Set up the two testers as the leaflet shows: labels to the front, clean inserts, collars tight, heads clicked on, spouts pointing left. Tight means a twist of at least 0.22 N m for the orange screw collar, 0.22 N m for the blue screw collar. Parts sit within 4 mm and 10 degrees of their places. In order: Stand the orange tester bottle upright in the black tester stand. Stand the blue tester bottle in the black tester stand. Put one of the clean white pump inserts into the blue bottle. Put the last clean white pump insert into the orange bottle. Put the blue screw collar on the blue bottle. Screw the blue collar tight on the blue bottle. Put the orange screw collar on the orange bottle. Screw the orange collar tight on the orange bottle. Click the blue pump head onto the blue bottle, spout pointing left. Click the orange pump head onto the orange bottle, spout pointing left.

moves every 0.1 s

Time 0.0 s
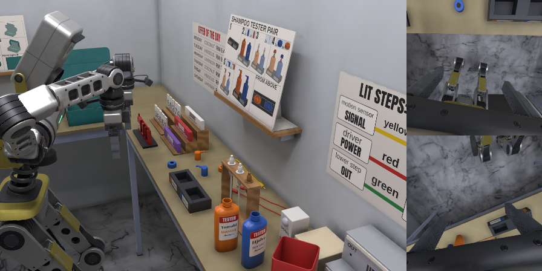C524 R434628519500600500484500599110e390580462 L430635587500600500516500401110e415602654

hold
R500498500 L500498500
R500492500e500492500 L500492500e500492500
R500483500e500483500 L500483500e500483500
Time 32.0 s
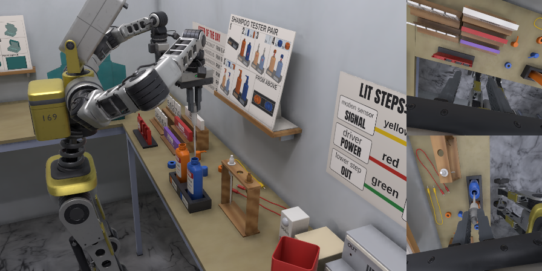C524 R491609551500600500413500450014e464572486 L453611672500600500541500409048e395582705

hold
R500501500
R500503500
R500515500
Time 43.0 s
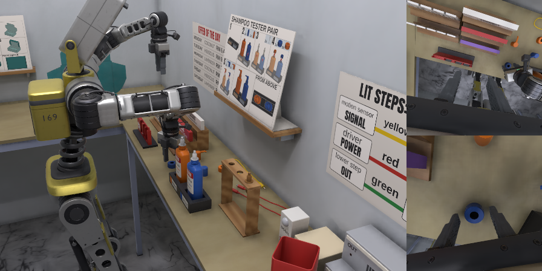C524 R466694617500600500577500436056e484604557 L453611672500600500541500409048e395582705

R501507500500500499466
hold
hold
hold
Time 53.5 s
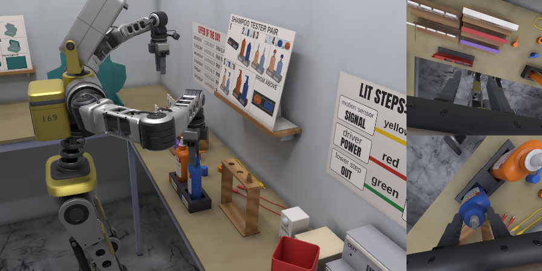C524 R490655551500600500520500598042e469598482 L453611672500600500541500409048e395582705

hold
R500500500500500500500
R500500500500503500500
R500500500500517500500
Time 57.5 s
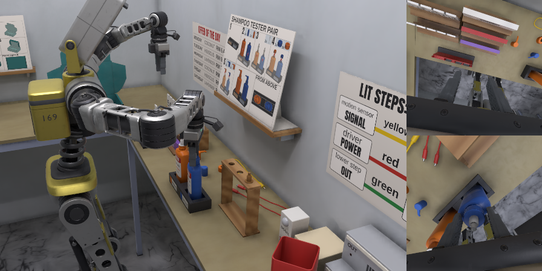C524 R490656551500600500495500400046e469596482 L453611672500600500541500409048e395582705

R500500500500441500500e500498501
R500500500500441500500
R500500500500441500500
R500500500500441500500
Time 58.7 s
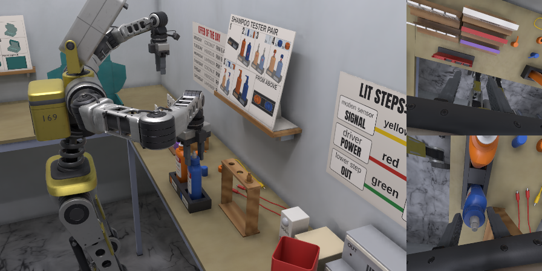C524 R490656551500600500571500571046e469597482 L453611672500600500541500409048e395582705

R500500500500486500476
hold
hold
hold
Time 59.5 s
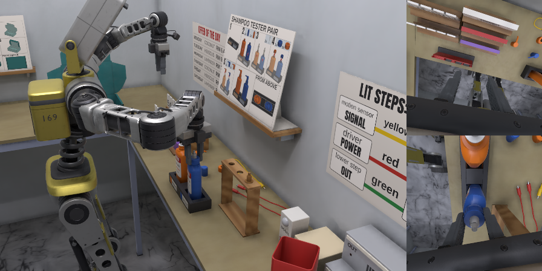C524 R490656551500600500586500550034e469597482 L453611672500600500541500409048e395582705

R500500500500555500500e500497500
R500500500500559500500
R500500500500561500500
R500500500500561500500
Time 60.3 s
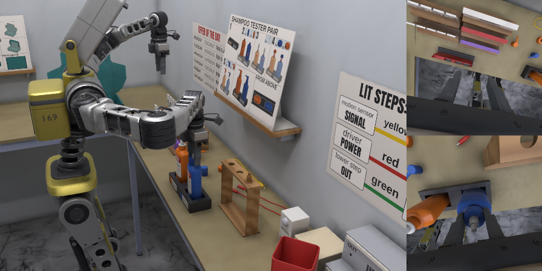C524 R490656551500600500533500406034e470597482 L453611672500600500541500409048e395582705

R500500500500560500500e500497501
R500500500500560500500
R500500500500560500500
R500500500500556500500
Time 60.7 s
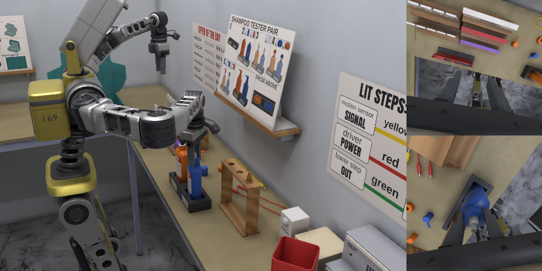C524 R490656551500600500449500414034e469596482 L453611672500600500541500409048e395582705

R500500500500551500500
R500500500500545500500e500498500
R500500500500539500500
R500500500500530500500
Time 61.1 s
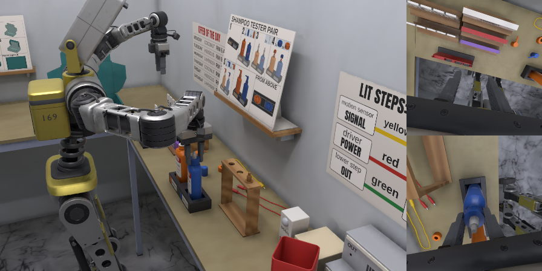C524 R490656551500600500409500458035e469596482 L453611671500600500541500409048e395582705

R500500500500521500500
R500500500500512500500
hold
hold
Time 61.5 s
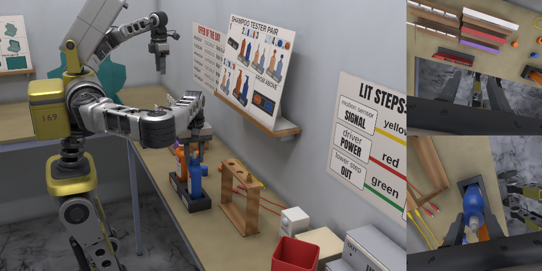C524 R490656551500600500404500471035e469596482 L453611672500600500541500409048e395582705

R500500500500492500500
R500500500500484500500
R500500500500486500500
R500500500500493500517
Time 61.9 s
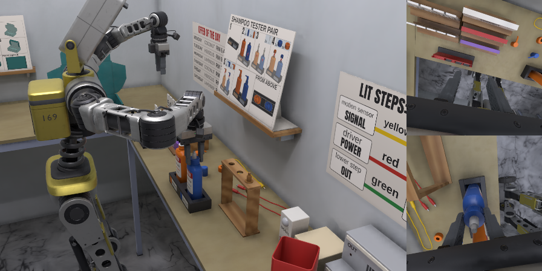C524 R490656551500600500410500455035e469597482 L453611672500600500541500409048e395582705

hold
R500500500500499500500
hold
R500498500
R500486500
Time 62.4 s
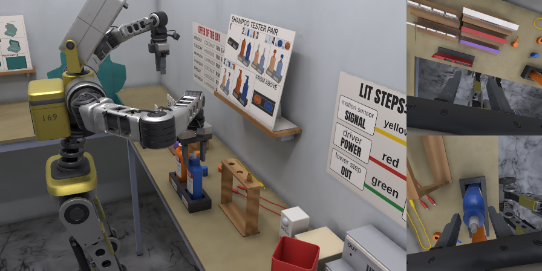C524 R490656551500600500411500454052e469597482 L453611672500600500541500409048e395582705

R500472500500498500500e498488500
R500460500501488500500
R500456502501475501504
R501460504501462502500
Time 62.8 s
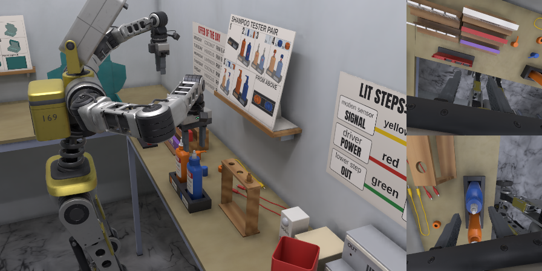C524 R490641551499600501421500439056e469591482 L453611672500600500541500409048e395582705

R503470507502452503500
R504480511502448503500
R505488514501448503500e512492518
R507497517500448504500
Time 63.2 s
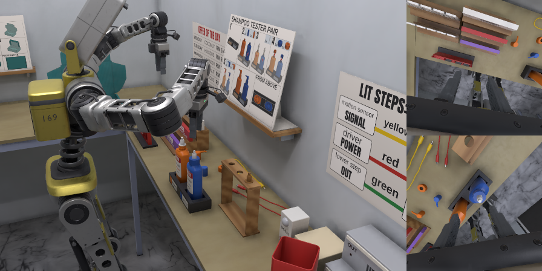C524 R492631555494600501482500402056e472588487 L453611671500600500541500409048e395582705

R508503519500447504503
R509511522499447504500
R510517524498448503500
R511524527498448502495
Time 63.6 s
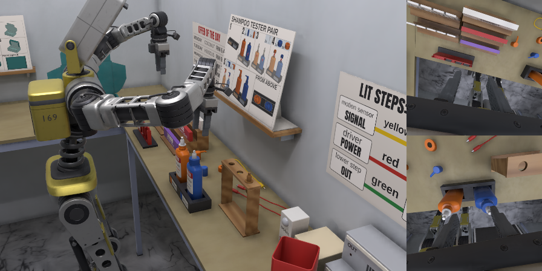C524 R496635564490599493556500417059e480589500 L453611671500600500541500409048e395582705

R512529529498447502496e516508538
R513532530497447502500e514510539
R513534531497448501506e511511537
R513535531497448500500e508511536
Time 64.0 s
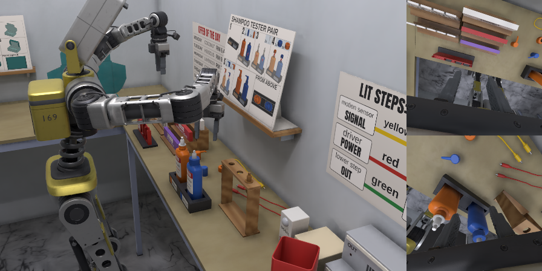C524 R501648577496598482598500480055e486594517 L453611672500600500541500409048e395582705

R513534531497447499500
R514534531497447499500
R514534532497448498500
R514534532497448497500
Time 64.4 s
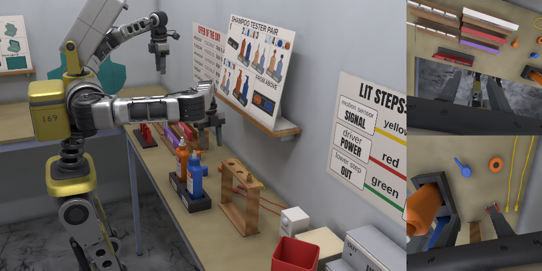C524 R507663591512597481584500554055e488600531 L453611672500600500541500409048e395583705

R514534532498447497500
R514534531499448497500
R513532529499452497500
R510524524500462497500
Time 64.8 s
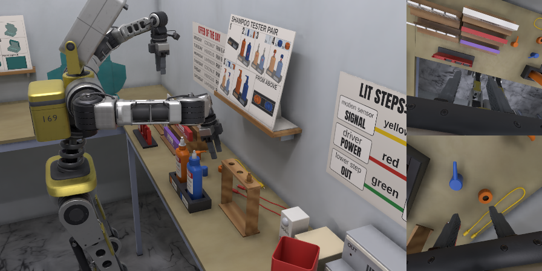C524 R512677604526596492525501597055e488606539 L453611671500600500541500409048e395583705

R507516517501473497500
R503508508501486498500
R501503502
hold
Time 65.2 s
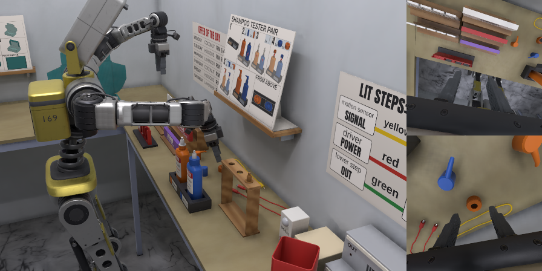C524 R514682608530595500500500600055e488608540 L453611671500600500541500409048e395583705

hold
R505513500 Le499496501
R509526500
R510531500
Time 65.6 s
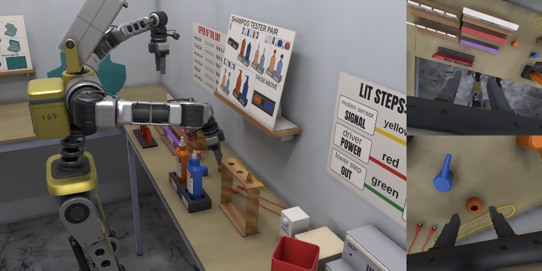C524 R516687608530595500501500600055e487610541 L453611671500600500541500409048e394581705

R508528500
R506516500
R502507500500499500467
hold
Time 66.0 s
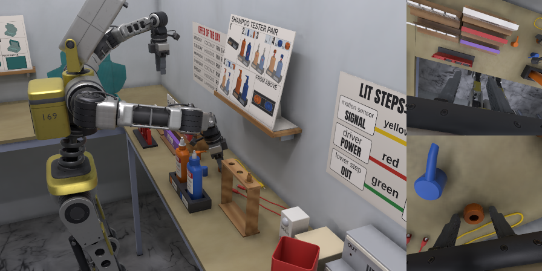C524 R519695608530595500500500600044e486615543 L453611672500600500541500409048e394582705

hold
hold
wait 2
R499486499500497500500
R497469498500493500500
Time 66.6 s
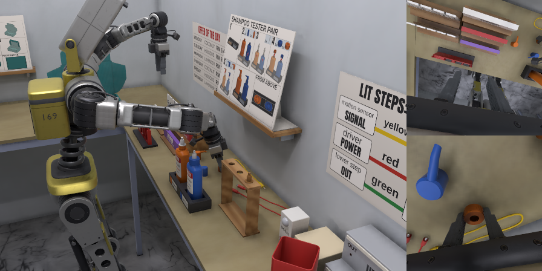C524 R518693608530595500498500600035e487614542 L453611672500600500541500409048e394582705

R491453494500484500500
R484446488500476500500
R476444482500472501500
R470446478499471501500
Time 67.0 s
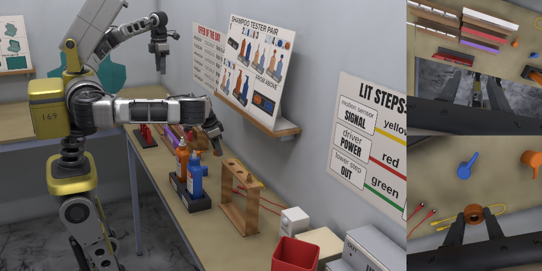C524 R512672603528595510468500595035e488601528 L453611672500600500541500409048e394582705

R466448475499471500500
R464451473500471500500
R463453471500471501500
R461456470499470501500
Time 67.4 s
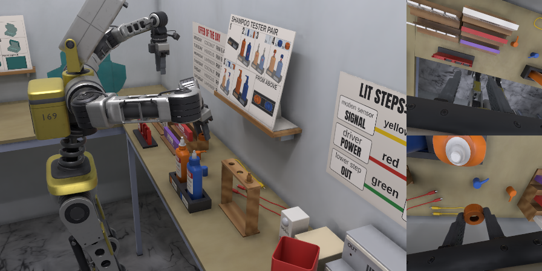C524 R497650592522595521432500573035e484591509 L453611672500600500541500409048e394582705

R459461470499467501500
R460469470499464501500
R471487478499470500500e485499472
R483504488500479500500
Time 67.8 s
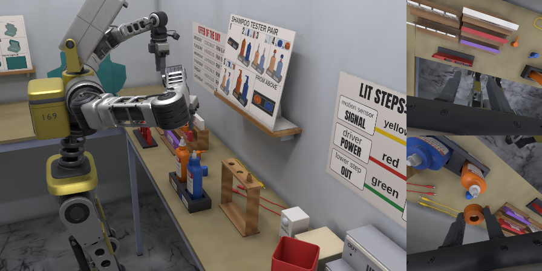C524 R481638580511595528406501534035e476588493 L453611671500600500541500409048e394582705

R492509496500487501500
R497506498500493501500
hold
hold
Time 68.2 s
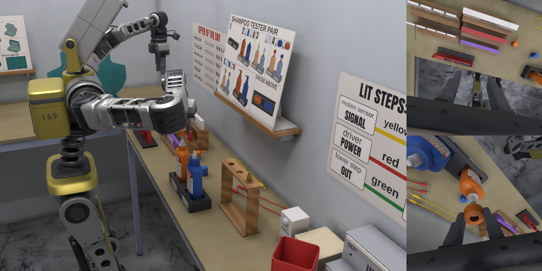C524 R479640579506595529402500522035e476590491 L453611672500600500541500409048e394582705

hold
R500510500
R500519500
R500522500
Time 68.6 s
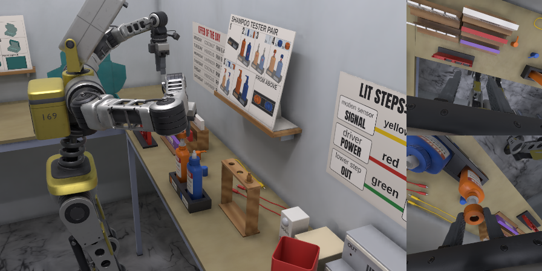C524 R479644579506595529402500522035e476592491 L453611672500600500541500409048e394582705

R500519500
R500515500
R500512500
R500512500
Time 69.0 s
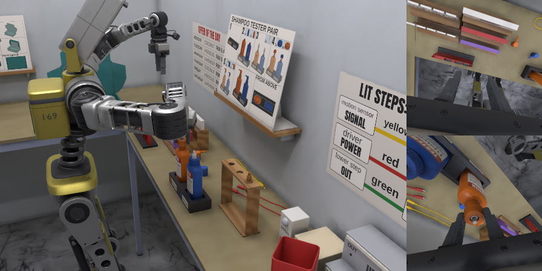C524 R479651579506595529402500522035e476595491 L453611672500600500541500409048e394582705

R500511500
R500507500
hold
hold
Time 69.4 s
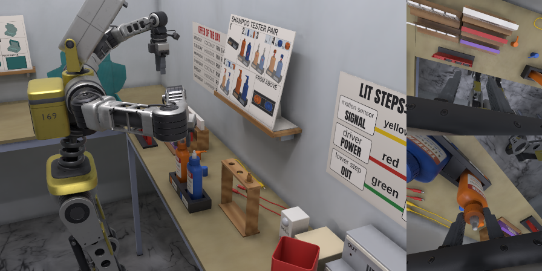C524 R479654579507595529402500522034e476596491 L453611672500600500541500409048e394581705

hold
R500500500500500500500
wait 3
R501500500500500500514
R501500500500500500512
hold
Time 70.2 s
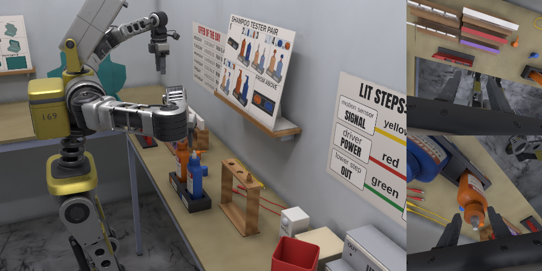C524 R479654579507595529402500522047e476596491 L453611672500600500541500409048e394582705

hold
R499501500496501501500
R499502499488503503500
R500502498481504504500
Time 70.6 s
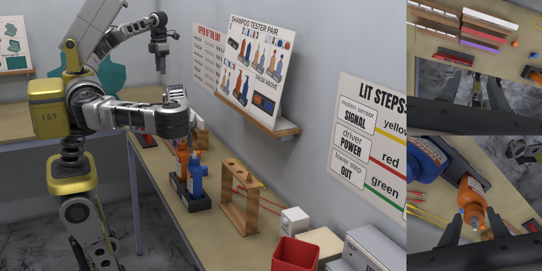C524 R479654579505597522403500524046e479595495 L453611671500600500541500409048e394582705

R500502498480504505500
R499501499484504504500
R499500499
R500500499498501501476
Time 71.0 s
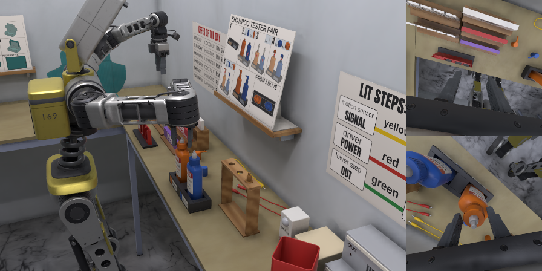C524 R479654579500600500404500529046e484592507 L453611672500600500541500409048e394582705

hold
R500500500500500500500
hold
R500500500500506500500
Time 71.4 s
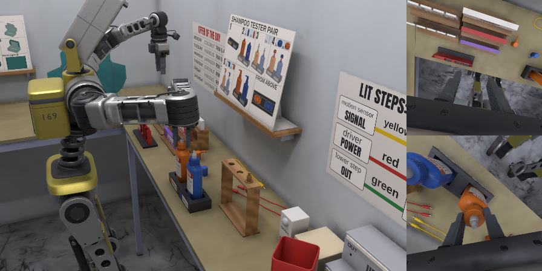C524 R479654578500600500404500529035e484592507 L453611672500600500541500409048e394582705

R500500500500521500500
R500500500500537500500e500497501
R500500500500549500500
R499500500500555500500
